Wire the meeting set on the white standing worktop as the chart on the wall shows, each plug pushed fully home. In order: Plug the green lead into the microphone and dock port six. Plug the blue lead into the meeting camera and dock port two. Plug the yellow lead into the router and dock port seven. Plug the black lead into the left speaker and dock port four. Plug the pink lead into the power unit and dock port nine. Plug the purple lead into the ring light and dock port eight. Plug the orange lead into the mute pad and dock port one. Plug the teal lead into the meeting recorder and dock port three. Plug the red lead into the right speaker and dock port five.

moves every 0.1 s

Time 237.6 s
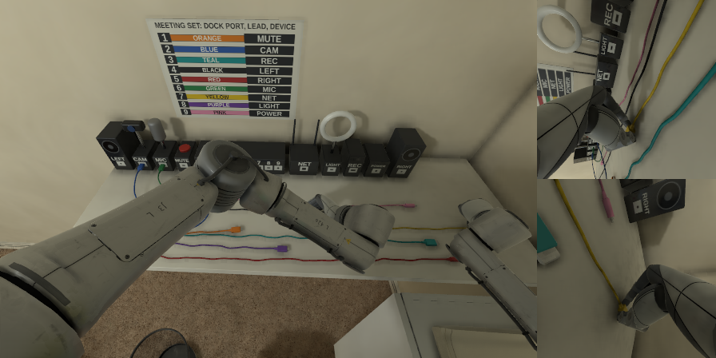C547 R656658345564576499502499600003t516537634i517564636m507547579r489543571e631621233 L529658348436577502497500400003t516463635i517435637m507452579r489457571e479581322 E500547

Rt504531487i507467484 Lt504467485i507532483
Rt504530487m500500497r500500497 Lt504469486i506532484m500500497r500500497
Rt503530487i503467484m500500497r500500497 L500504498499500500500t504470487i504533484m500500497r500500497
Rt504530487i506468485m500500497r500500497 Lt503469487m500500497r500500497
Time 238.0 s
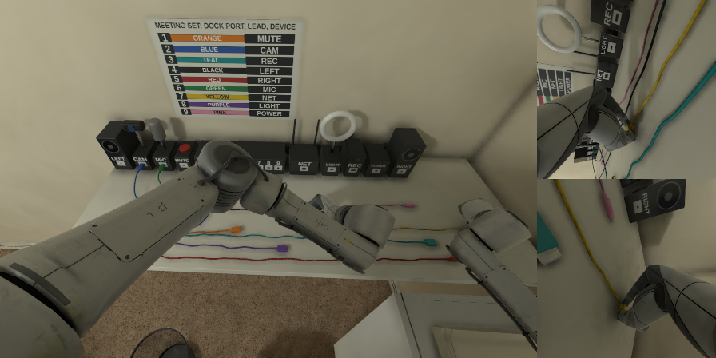C547 R656658344564577499502499600001t516538634i517563636m507547575r489544567e632621233 L529658348436577502498500400001t517461634i517436636m507452575r489457566e479581322 E500547

R500500498t504530487m500500497r500500497 L499499498t503469487m500500497r500500497
R500496498t504530487m500500497r500501497 L499495498t503469487m500500497r500499497
R498488499t504530487m500500497r500501497 L500487499t503469487m500500497r500499497
R494477499500500500500t503528488i505470486m500500497r500501497 L502478500t503475490i505526489m500500497r500499497
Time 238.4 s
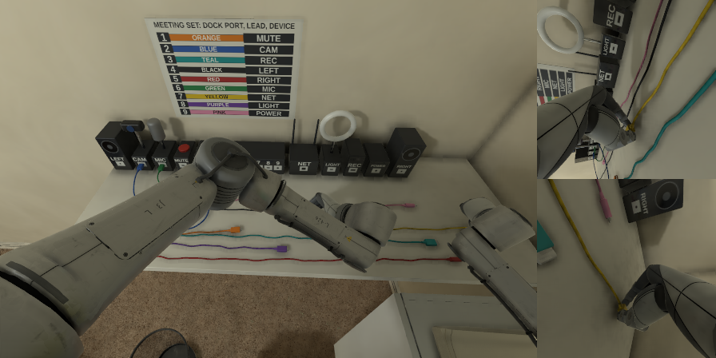C547 R655655344564577498502500600001t516538634i517563636m507548571r489544563e632620232 L529655348436577502497500400001t517461634i517436636m507452571r489456563e478580322 E500547

R483469501500497500500t502520492i503478491m500500497r500501497 L499471501500505500500t501483494i503518493m500500497r500499497
R471467504500493500500t502514495i502484494m500500497 L495468504500511500500t501485495i503517494m500500497r500499498e488469513
R459476508500487500500t502517494i503481493m500501498r500502499 L489476508500515500500t501484495i503519494m500499498r500498499e483468514
R452488510500483500500t503521492i504478491 L485487511500517500500t502480493i504521492e478474513
